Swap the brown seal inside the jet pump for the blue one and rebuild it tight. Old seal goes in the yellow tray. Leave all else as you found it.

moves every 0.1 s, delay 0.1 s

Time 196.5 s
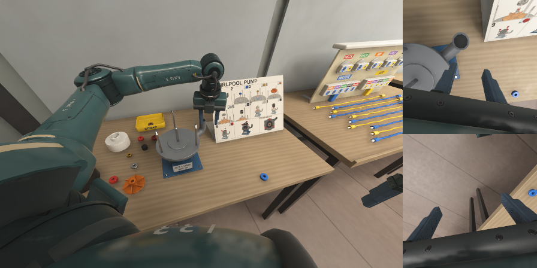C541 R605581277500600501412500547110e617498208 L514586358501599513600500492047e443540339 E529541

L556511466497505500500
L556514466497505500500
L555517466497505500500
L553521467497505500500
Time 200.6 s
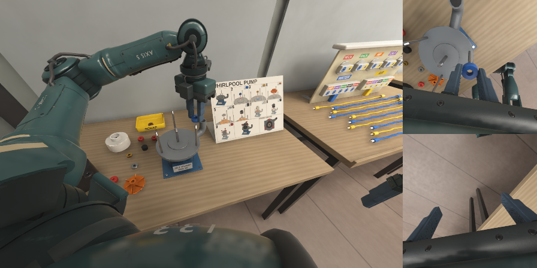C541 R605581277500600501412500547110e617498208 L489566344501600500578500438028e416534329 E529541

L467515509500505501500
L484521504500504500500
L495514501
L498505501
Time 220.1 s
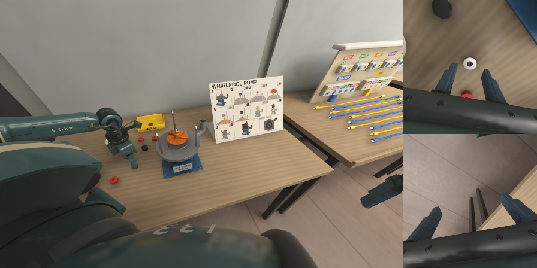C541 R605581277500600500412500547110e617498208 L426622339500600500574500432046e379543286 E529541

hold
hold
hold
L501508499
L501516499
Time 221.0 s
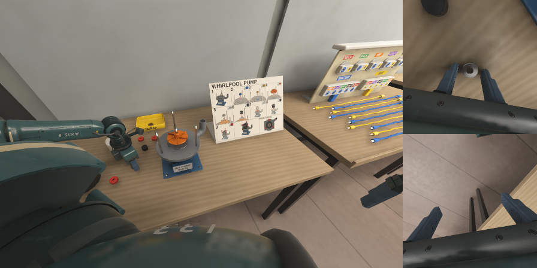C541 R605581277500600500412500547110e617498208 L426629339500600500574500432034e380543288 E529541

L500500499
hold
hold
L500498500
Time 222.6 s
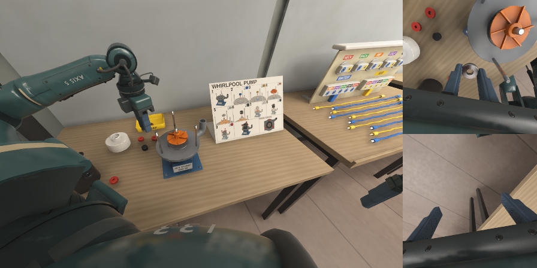C541 R605582277500600500412500547110e617498208 L457575344500600500574500432029e393541311 E529541

L551482507e538487537
L544492506
L529506504
L514517502
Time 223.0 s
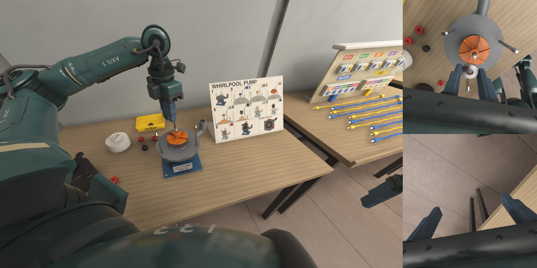C541 R605581277500600500412500547110e617498208 L475570346500600499573500432029e406537323 E529541

L504514501
hold
hold
hold
L500507500
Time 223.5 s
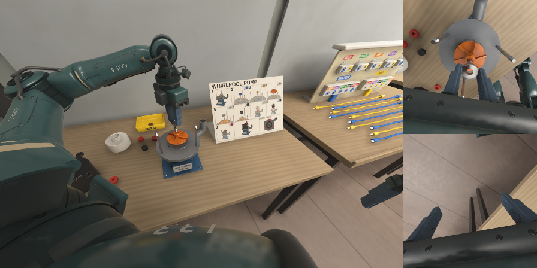C541 R605581277500600501412500547110e617498208 L477574347500600500574500432029e408538325 E529541

L500514500
L499515499
L499512500
L500513500
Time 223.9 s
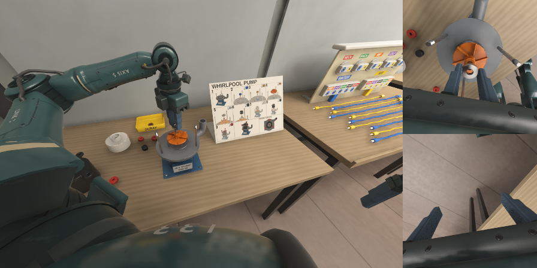C541 R605581277500600500412500547110e617498208 L476579347500600500574500432029e407540324 E529541

L500514500
L500512500
L500510500
L500506500
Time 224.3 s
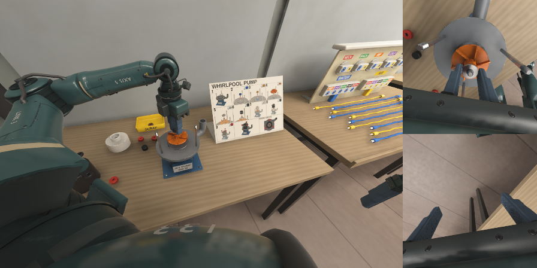C541 R605581277500600500412500547110e617498208 L476585347500600500574500432029e406542324 E529541

hold
hold
L500502500
L500501500500500500515
hold
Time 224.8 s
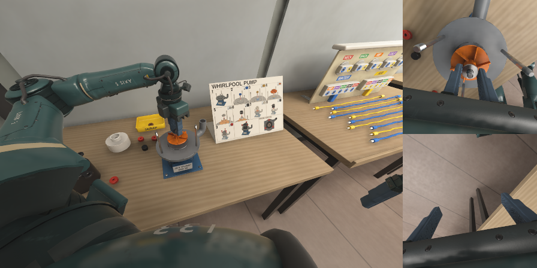C541 R605581277500600500412500547110e617498208 L476585347500600500574500432033e406542324 E529541

hold
hold
L500497500
L500486500
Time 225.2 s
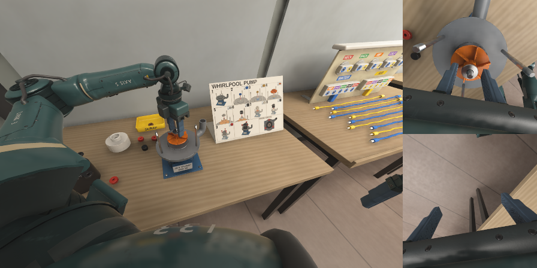C541 R605581277500600500412500547110e617498208 L476585347500600500574500432044e406542324 E529541

L499476501500498500500
L490478504500490500500
L479488508500482500500
L465504515500479500500
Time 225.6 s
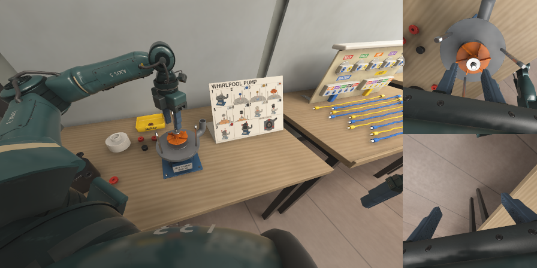C541 R605581277500600501412500547110e617498208 L473577348500600500580500440044e406540323 E529541

L454518519500478500500
L449530520500478500500
L449536521500478501500
L452540520500478501500
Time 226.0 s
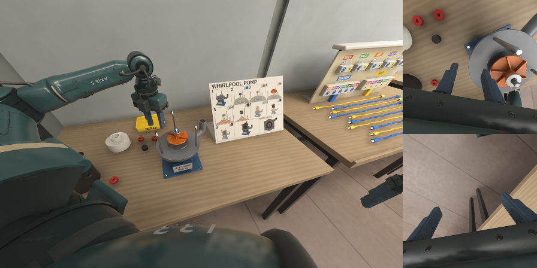C541 R605581277500600501412500547110e617498208 L451588357500600499597500474044e393543311 E529541

L454544519501478500500
L458548517501478500500
L464548514500478500500
L476543510500479501500
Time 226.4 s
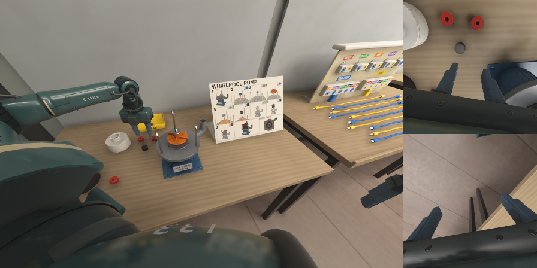C541 R605581277500600501412500547110e617498208 L432609364501600499600499508044e388545305 E529541

L487535505501480501500
L495520502501488500500
L499507501501496500500
hold
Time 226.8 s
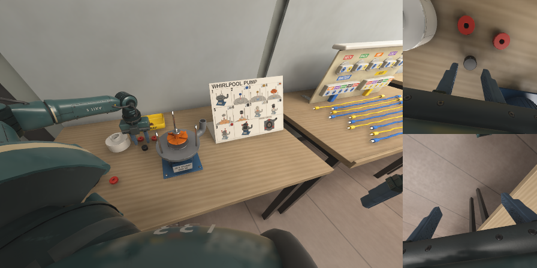C541 R605581277500600501412500547110e617498208 L429619366500600500596500527044e389546305 E529541

hold
L500509500
L500519500
L500522500
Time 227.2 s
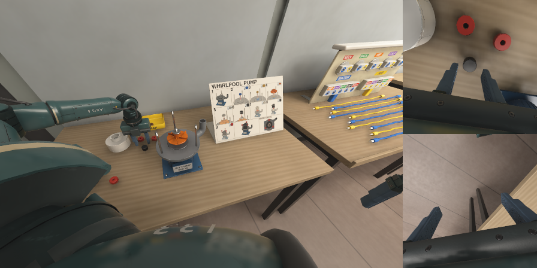C541 R605581277500600500412500547110e617498208 L429623366500600500596500527044e389546306 E529541

L501518500500500500470
L501510500
hold
hold
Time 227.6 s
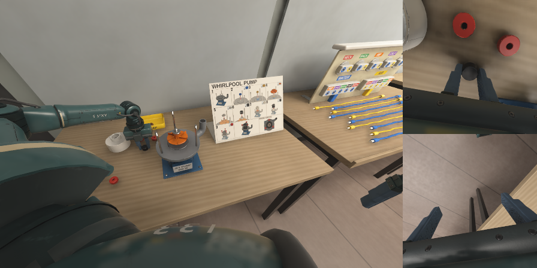C541 R605581277500600500412500547110e617498208 L429628366500600500596500527027e390547307 E529541

hold
hold
L500498500500499500500
L501485499500494500500
L505470498500487500500
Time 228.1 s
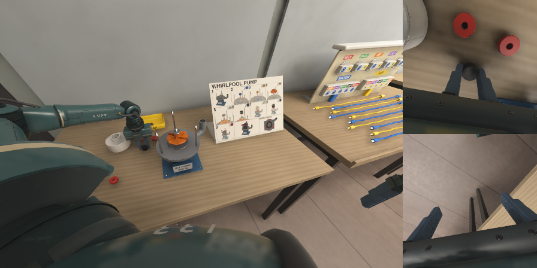C541 R605581277500600500412500547110e617498208 L429627366500600500596500529027e390547307 E529541

L514455495500482500500
L524446491500479500500
L532443487499477500500
L538445484499477500500
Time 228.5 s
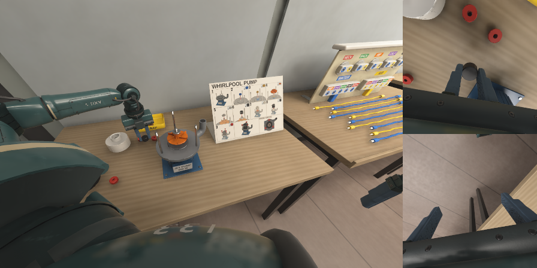C541 R605581277500600500412500547110e617498208 L439603362500600501582500558027e389545306 E529541

Re500500501 L542447483500477500500e512493516
L545450482500477500500e517491521
L548453481500478499500e523489525
L549457480499478499500
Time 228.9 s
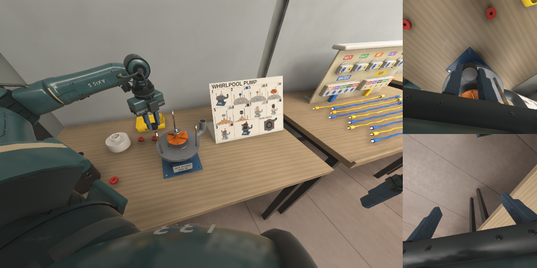C541 R605581277500600500412500547110e617498208 L458581354500600501558499582027e396541314 E529541

L547464481499477500500
L542474482500478500500
L528494488500483500500
L513512494500489499500
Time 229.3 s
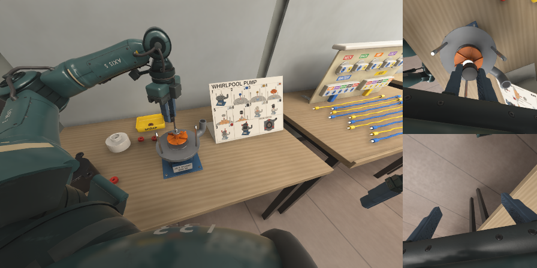C541 R605581277500600500412500547110e617498208 L474570347500600501533499594027e406538323 E529541

L505513498499494499500
hold
hold
hold
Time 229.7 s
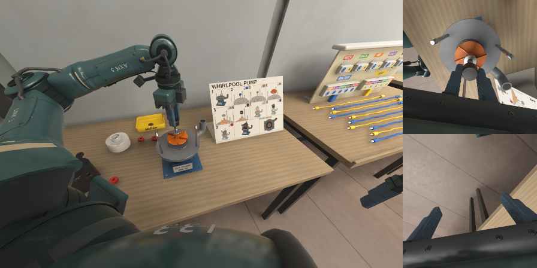C541 R605581277500600500412500547110e617498208 L477574346500600500526500597027e408538325 E529541

L499507501
L499513501
L500513500
L500511500501500500500
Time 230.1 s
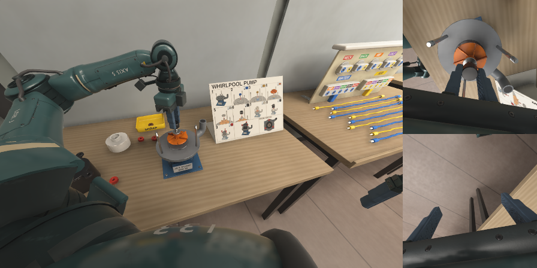C541 R605581277500600500412500547110e617498208 L476578347500600500526500597027e407539324 E529541

L500510500
L500509500500504500500
L500506500500523500500
L500503500500543500500
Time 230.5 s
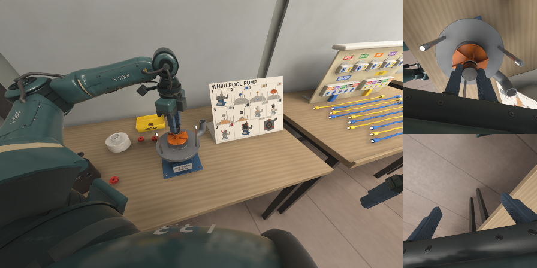C541 R605581277500600501412500547110e617498208 L476581347500600500539500592027e407541324 E529541

L500503500500554500500e499499499
L500503500500556500500
L500503500500556500500
L500503500500556500500
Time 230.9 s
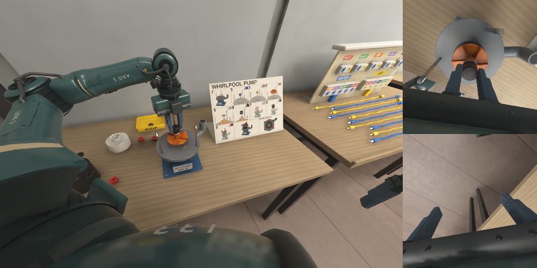C541 R605582277500600501412500547110e617498208 L476581347500600500590499544027e407541324 E529541

L500503500500556501500
L499503500500556501500
L499503500499556500500e500498499
L499503500499555501500
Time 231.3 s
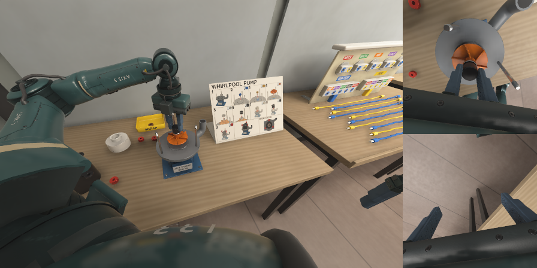C541 R605581277500600500412500547110e617498208 L476581347501600500589500454027e406541324 E529541

L499503500500556501500
L499503500500556501500
L499503500500556501500
L499503500500555501500
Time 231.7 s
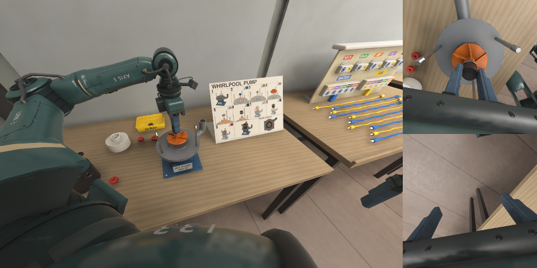C541 R605581277500600501412500547110e617498208 L477581347501600500535500406027e407541324 E529541

L499503500500556501500
L499503500500556501500e501498500
L499503500500556501500
L499503500500556501500
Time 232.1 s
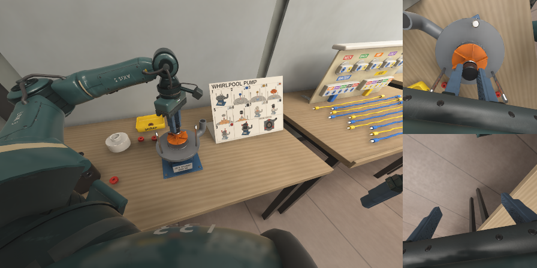C541 R605581277500600501412500547110e617498208 L477581347500600500455500411027e407542324 E529541

L499502500500556501500
L499502500499556500500
L499502501499556500500
L499502501500556501500
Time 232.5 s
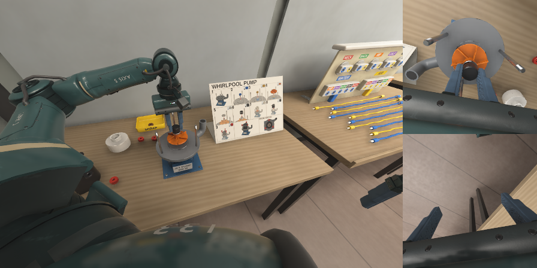C541 R605581277500600501412500547110e617498208 L476581347500600500401500484027e407543324 E529541

L499502501500556501500e501500500
L499502501500556501500
L499502501500556501500
L500502501500553501500
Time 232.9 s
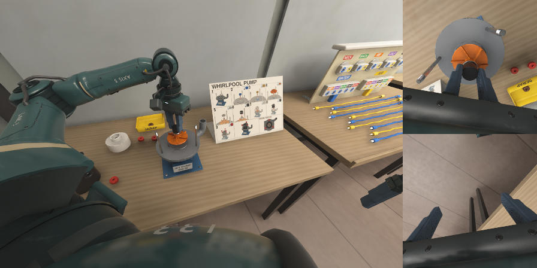C541 R605581277500600501412500547110e617498208 L476581347500600500416500554027e407543324 E529541

L500502500500533501500
hold
hold
L500502500500501500500
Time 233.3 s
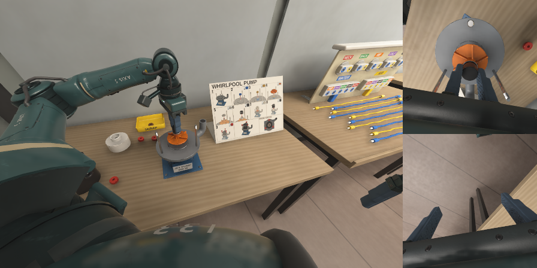C541 R605581277500600501412500547110e617498208 L476581347500600500443500582027e407543324 E529541

hold
hold
L500502500500500501510
hold
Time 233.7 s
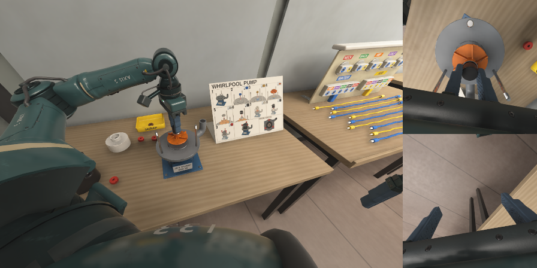C541 R605581277500600501412500547110e617498208 L476581347500600500444500583029e407543324 E529541

hold
hold
L500500500500496500500
L500500501500475500500e500497499
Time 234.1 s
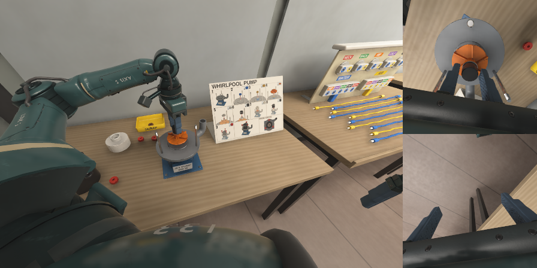C541 R605581277500600500412500547110e617498208 L476582347500600500443500582037e407543324 E529541

L500500501500453500500
L500499500500444500500
L500499500501441500500
L500500500501440500500e498497498
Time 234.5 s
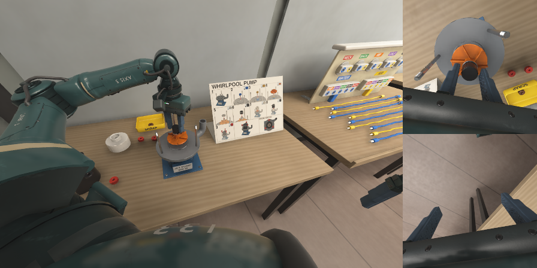C541 R605581277500600500412500547110e617498208 L476582347500600500404500528037e407543324 E529541

L500500500500440500500
L500499500500441499500
L500500500501441500500
L500500500501440500500
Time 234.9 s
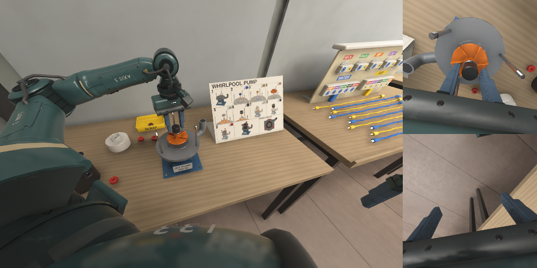C541 R605581277500600501412500547110e617498208 L476581347500600500426500433037e407542324 E529541

L500500500500441500500
L500500500500441500500e499496499
L500500500500440500500
L500499500501441500500
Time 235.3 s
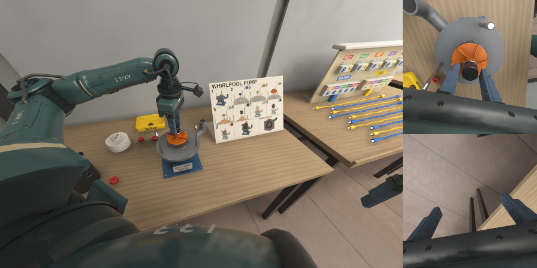C541 R605581277500600501412500547110e617498208 L476581347500600500506500400037e407541324 E529541

L500500500501442500500
L500500500500442500500
L500500500500441500500
L500500500501440500500e499497499
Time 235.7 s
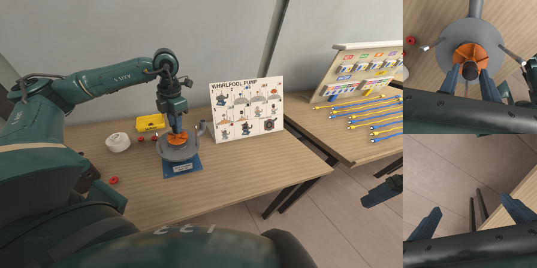C541 R605581277500600500412500547110e617498208 L476581347500600500581500442037e407542324 E529541

L500500500501440500500
L500499500500441500500
L500500500500442500500
L500500500500442500500
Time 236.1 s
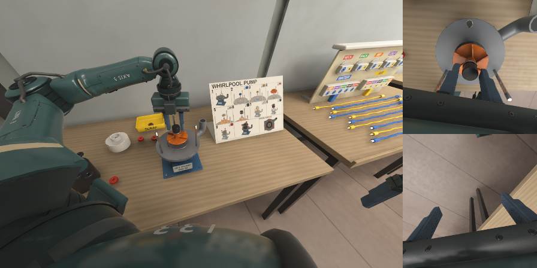C541 R605581277500600500412500547110e617498208 L476581347500600500596500527037e407541324 E529541

L500500500500445500477e498498499
L500500500500466500500
L500500500500488500500
hold
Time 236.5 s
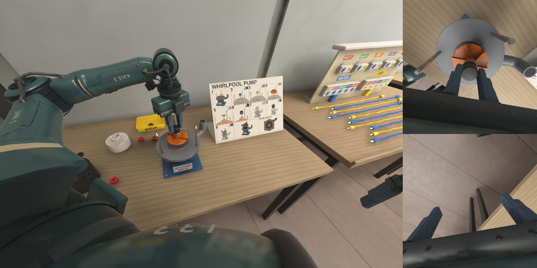C541 R605581277500600501412500547110e617498208 L476581347500600500569500572027e407541324 E529541

L500501500500504500500
L500501500500525500500
L500501500500547500500
L500501500500557500500
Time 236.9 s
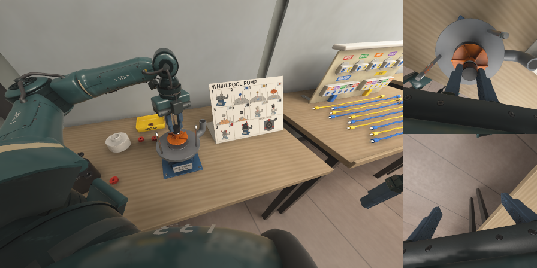C541 R605581277500600500412500547110e617498208 L476581347500600500590500543027e407541324 E529541

L500501500500560500500e501499500
L500501499500560500500
L499501499500559500500
L499501499500560500500
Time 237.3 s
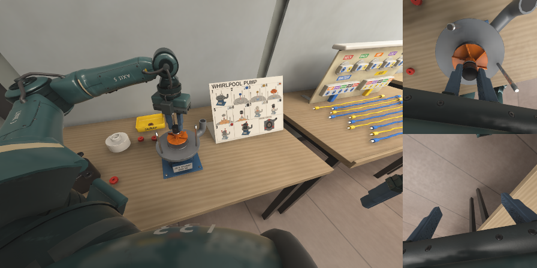C541 R605581277500600500412500547110e617498208 L477581347500600500594500467027e407541324 E529541

L499501500499559500500
L499501500499559501500e500499500
L499501500500559500500
L499501500500560500500
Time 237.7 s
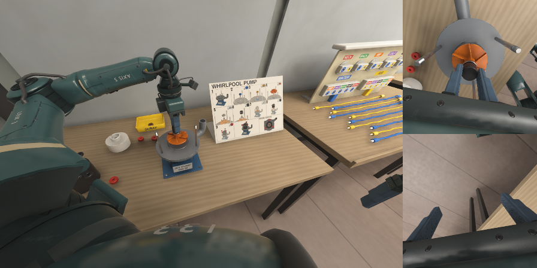C541 R605581277500600501412500547110e617498208 L477581347500600500533500406027e407541324 E529541

L499501500500559501500
L499501500500559501500
L499501500500559500500
L499501501499559501500e498498499
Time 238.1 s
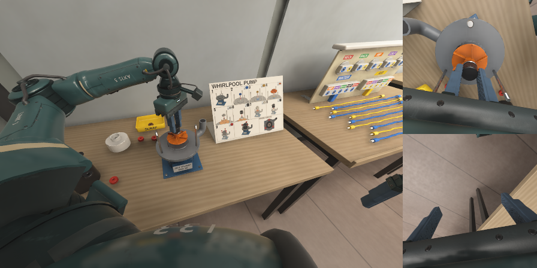C541 R605581277500600501412500547110e617498208 L477581347501600500438501422027e407542324 E529541

L499501501500559501500
L499501501500559500500
L499501501500559501500
L499501501500559501500
